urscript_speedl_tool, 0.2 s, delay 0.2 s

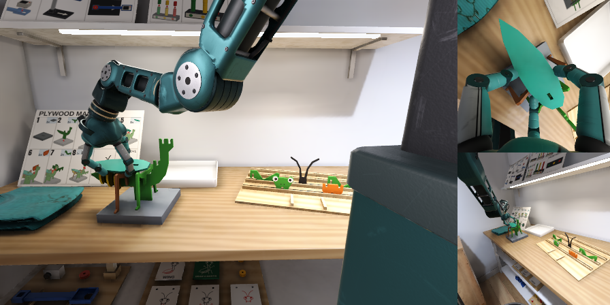R -304 186 587, 2 93 37, 89 -19 41, 65, tips 0 -37 151, 39 23 152, -35 20 151. Base. Camera 1073, 0 24 97, 100 0 0

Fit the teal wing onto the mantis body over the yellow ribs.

speedl(in_tool([0.006, 0.002, 0.003, 0.26, -0.46, 0.00]), a=5)
rq_move(169)
set_thumb([0.000, 0.000, 0.000])
set_index([-0.005, 0.000, 0.000])
set_middle([0.000, 0.000, 0.000])
set_base([0.000, 0.000, 0.00])
